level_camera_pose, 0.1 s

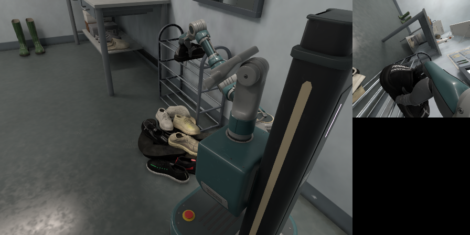R 71 464 1372, 18 91 38, -64 -18 75, 63, tips 29 1 125, 21 81 128, 3 76 126, -14 75 122, -28 70 109. Base. Camera 1057, 1 57 82, 100 -2 0
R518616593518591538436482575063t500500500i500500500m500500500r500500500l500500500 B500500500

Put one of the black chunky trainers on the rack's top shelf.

R527619599518591538436481574048t487543495i500494500m501488498r502489497l502495500
